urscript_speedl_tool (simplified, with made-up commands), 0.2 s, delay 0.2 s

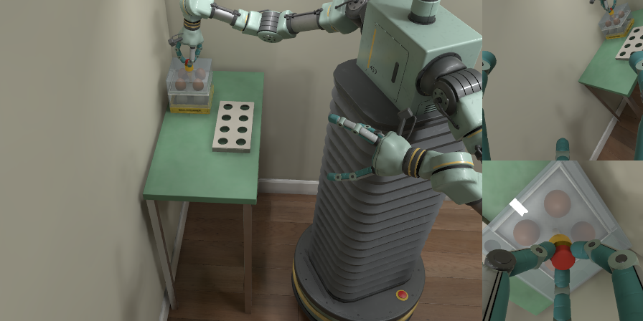R -209 1023 1545, -16 99 3, -27 -8 96, 20, tips 0 -17 147, 16 9 146, -17 9 146. L 217 734 785, -76 21 61, 64 17 75, 142, tips 0 82 147, 71 -41 147, -71 -41 147. Base. Camera 1217, -1 71 70, 100 1 0

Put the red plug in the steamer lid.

right: speedl(in_tool([0.000, 0.000, 0.000, 0.00, 0.00, 0.00]), a=5)
right: rq_move(214)
right: set_thumb([0.000, -0.026, 0.008])
right: set_index([0.031, 0.016, 0.011])
right: set_middle([-0.031, 0.013, 0.010])
left: speedl(in_tool([0.000, 0.000, 0.000, 0.00, 0.00, 0.00]), a=5)
left: rq_move(0)
left: set_thumb([0.000, 0.000, 0.000])
left: set_index([0.000, 0.000, 0.000])
left: set_middle([0.000, 0.000, 0.000])
set_base([0.000, 0.000, 0.00])
